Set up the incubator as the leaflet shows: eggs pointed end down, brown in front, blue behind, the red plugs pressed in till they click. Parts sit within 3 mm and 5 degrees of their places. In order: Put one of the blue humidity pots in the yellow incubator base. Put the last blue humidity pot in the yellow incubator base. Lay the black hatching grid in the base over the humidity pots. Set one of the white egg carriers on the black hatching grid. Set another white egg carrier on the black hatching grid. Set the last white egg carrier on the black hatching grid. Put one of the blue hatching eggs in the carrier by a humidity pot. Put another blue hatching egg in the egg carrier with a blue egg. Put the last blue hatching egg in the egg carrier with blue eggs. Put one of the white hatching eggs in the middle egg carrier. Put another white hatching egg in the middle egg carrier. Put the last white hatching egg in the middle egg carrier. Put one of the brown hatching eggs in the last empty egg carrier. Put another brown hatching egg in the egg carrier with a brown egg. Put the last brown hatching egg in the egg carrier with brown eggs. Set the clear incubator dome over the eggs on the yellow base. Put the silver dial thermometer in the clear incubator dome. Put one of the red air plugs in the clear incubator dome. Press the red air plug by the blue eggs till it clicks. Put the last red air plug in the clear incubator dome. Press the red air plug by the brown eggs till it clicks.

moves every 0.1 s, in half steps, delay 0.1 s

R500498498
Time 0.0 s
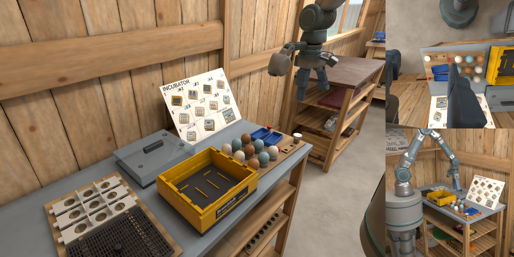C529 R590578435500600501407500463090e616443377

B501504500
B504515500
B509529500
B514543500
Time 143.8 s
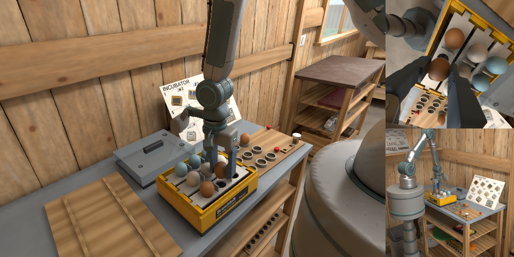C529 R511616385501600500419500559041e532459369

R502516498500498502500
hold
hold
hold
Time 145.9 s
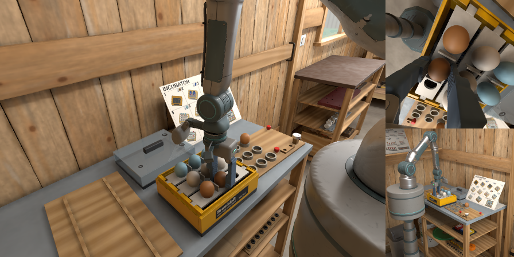C529 R511623384500600500419500559041e527466372

hold
hold
R502496500
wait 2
R502498500
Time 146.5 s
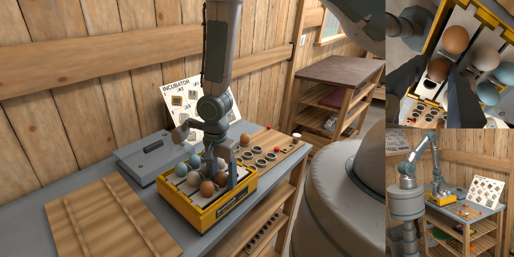C529 R510623385500600501419499559049e527466372

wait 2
R502482498
R502462498
R504438502
R509428509
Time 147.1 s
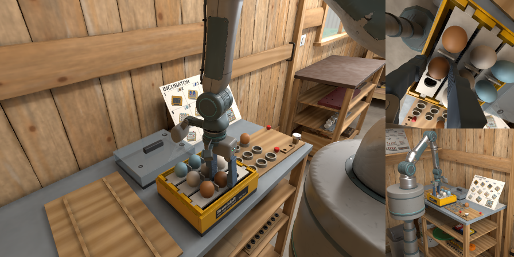C529 R510620385500600501419499559049e529463371

R518434531
R526452556
R534480585
R541504599
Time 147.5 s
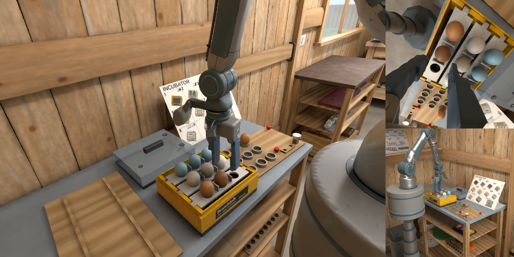C529 R513608390500600501419499559049e538454369

R547518606
R547524606
R547524606500502500500
R547526606
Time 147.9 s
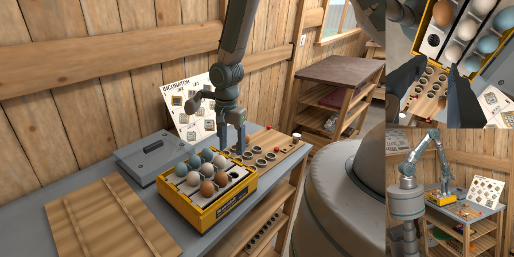C529 R522611411500600500419500559049e545459382

R547524608
R547524608
R547524606
R547526606
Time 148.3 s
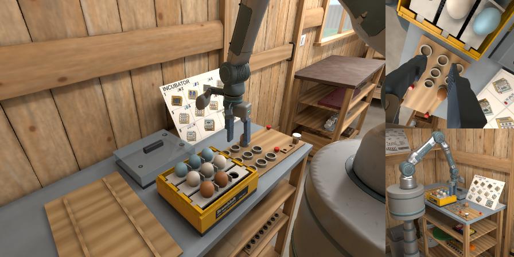C529 R531616433500600499420500559049e552467395

R545526605
R543524605
R539524595502502500500
R534522581
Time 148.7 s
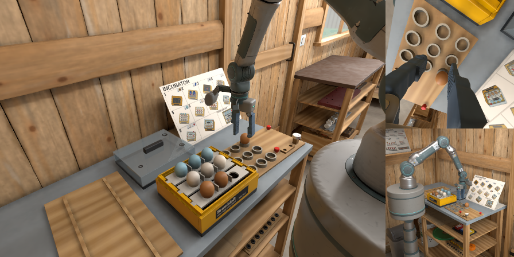C529 R540621454500600499419500559049e559477406

R524520554
R514516531
R505510510
hold
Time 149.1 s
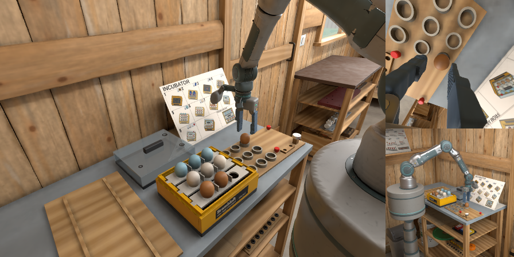C529 R546626467500600500420500560049e563485412

hold
hold
hold
hold
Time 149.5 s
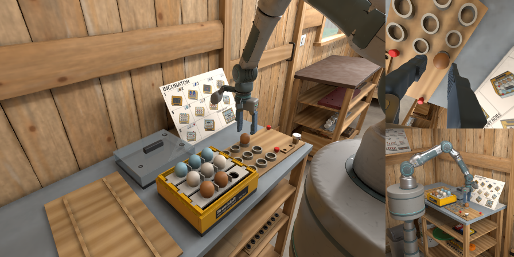C529 R546626467500600500420500560049e564485413

R498498496
hold
R498496498
hold
hold
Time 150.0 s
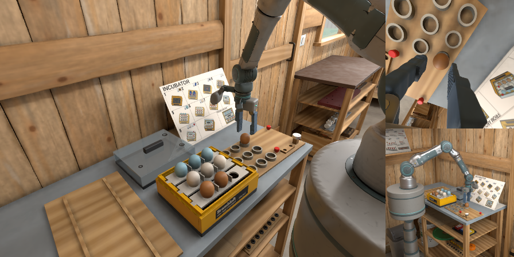C529 R546626467500600500420500560049e563485413

hold
R500510498
R500522496
R500538496
R500542498502502500500
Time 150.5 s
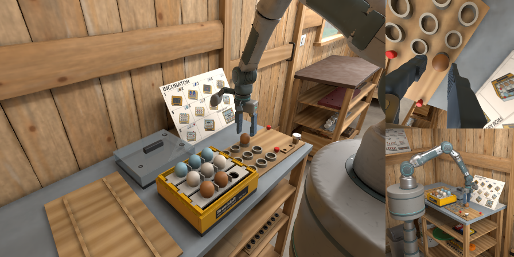C529 R546629467500600500420500560049e563487413

R500540498
R500528498
R502518496
R502510496
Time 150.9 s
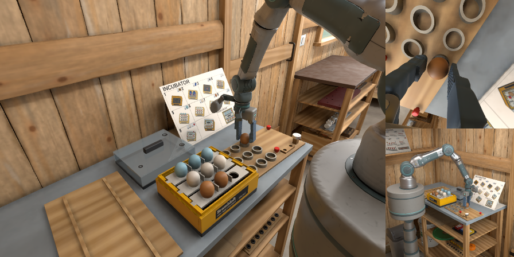C529 R546637467500600501420499561049e562493416

R502504496
hold
R502498498500500500490
hold
hold
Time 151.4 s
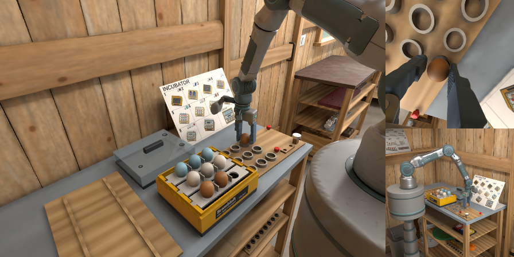C529 R546638467500600501420499561049e562494416

hold
hold
hold
R498482498
R498464494
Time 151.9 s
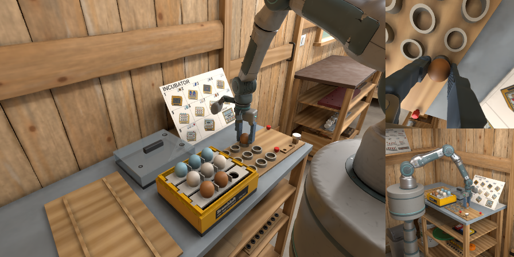C529 R546638467500600501420499561041e562494416

R492444473
R486438447498498500500
R474442418
R467454399
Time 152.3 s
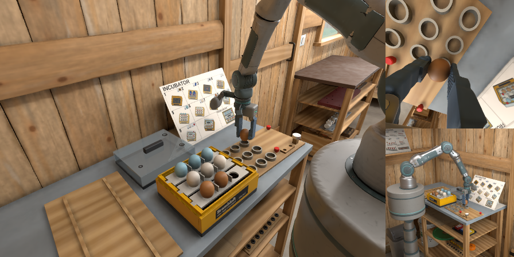C529 R545630462500600501420499560041e562485412

R465462391
R465464391
R467464391500498500500
R468464389
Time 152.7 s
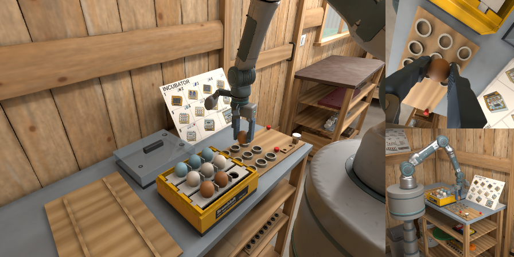C529 R538622442500600501420499560041e556472402

R467464391
R465464391
R465464391498498500500
R467466391
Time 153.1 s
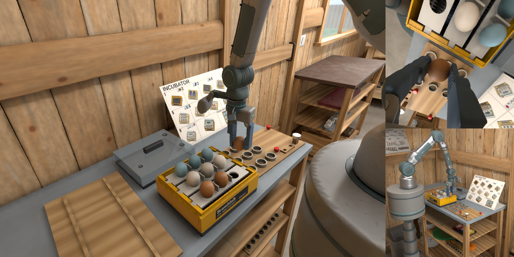C529 R530615420500600501419499559041e550462390

R469476398
R473492406
R479518430
R487540455
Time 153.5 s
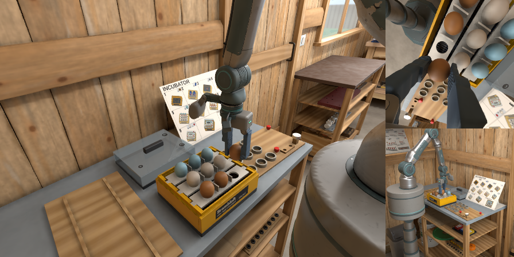C529 R524611400500600501419499559041e544456377

R495546480
R501534492
R502516496
hold
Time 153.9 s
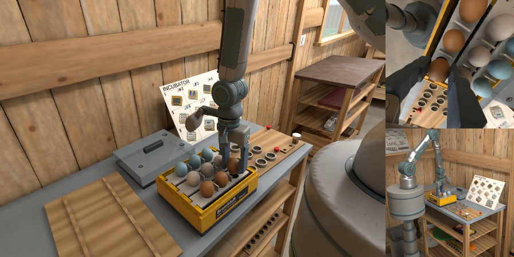C529 R521619394500600500419500559041e537462379

hold
hold
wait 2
R504498500
R506498502
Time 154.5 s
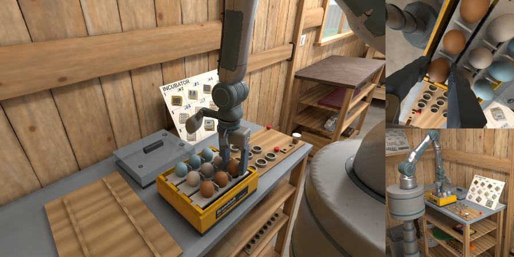C529 R521619394500600500419500559041e537462379

hold
hold
hold
R502504498
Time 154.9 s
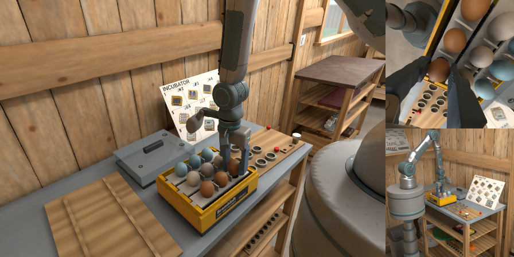C529 R522620394500600500419500559041e537462379

R502512498
R502516498502498500500
R502516498
R502510498500500500500
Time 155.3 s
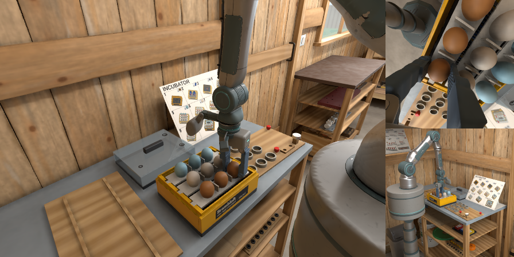C529 R522622394500600501419499558041e536464380

R502502498
hold
hold
R502498498500500500508
hold
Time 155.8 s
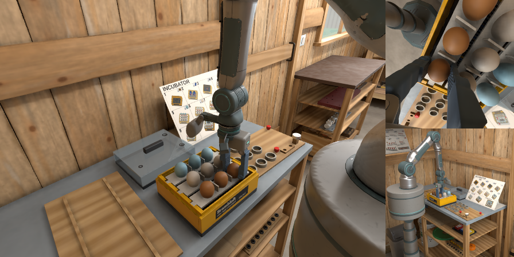C529 R522623394500600501419500558040e535466381

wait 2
R502498500
hold
R500498502
hold
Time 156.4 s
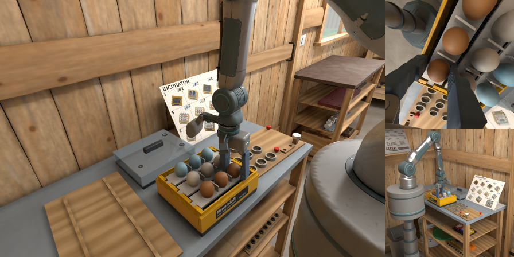C529 R522623394500600500419500558049e535466381

hold
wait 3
R502482498
R502462498
R500442502500494500500
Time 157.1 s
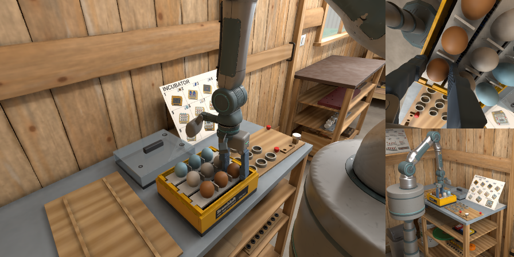C529 R521623394500600500419500558049e535465381

R496434504500488500500
R487444509500482500500
R481460513498476500500
R477476516498470500500
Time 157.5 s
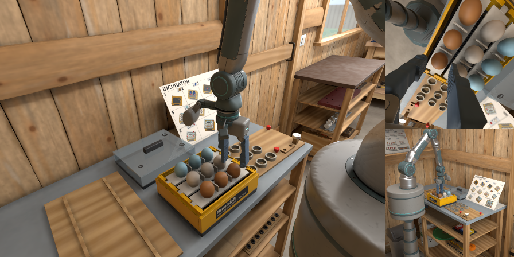C529 R520611395500600501415499552049e541456375

R475484518500466500500
R473490518500462500500
R471494518500460500500
R471498520500460500500
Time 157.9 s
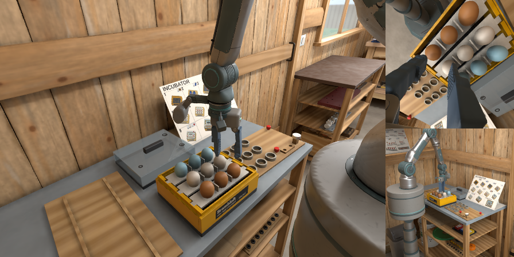C529 R515608399500600500405500531049e541456374

R471500520500460502500
R471502520500460502500
R471502520500460502500
R471504520500460500500
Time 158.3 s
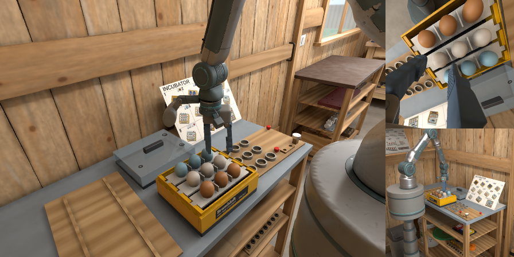C529 R508608403500600500400500504049e538458375

R469504520500460500500
R469504520500460500500
R469504520500460502500
R471504520500460502500
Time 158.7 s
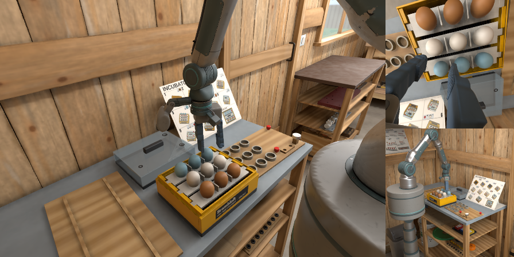C529 R502609408501600500403501476049e535462376

R473504518500460502500
R471502520500460502500
R471504520500460500500
R469504520500460500500
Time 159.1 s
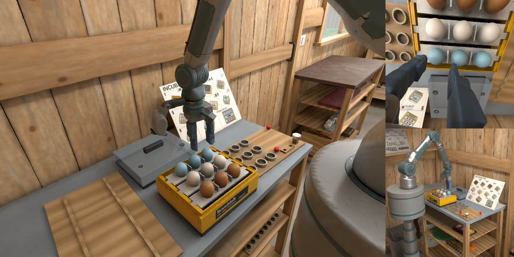C529 R495610412500600500414500449049e533465378

R469504520500460502500
R471502520500460502500
R471502520500460502500
R471504520500460500500
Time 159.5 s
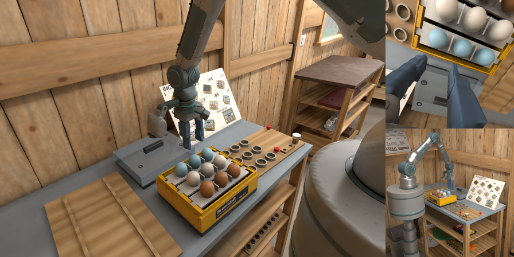C529 R489612416500600500431500427049e530469380

R471504520500460500500
R471504520500460500500
R471504518500460502500
R471504518500460502500
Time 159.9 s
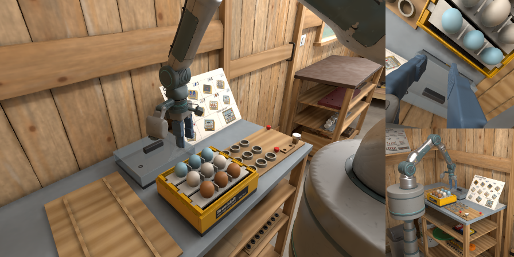C529 R482613420500600500455500411049e527474382

R471504520502460502500
R469502520502460502500
R469502520500460500500
R471502520500460500500
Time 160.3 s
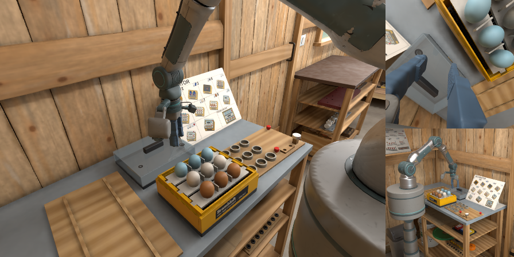C529 R476614425499600500481500402049e524479383

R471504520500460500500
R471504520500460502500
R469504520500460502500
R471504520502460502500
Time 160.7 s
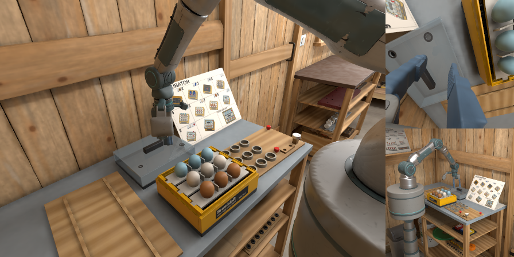C529 R469615429500600499510499400049e522484385

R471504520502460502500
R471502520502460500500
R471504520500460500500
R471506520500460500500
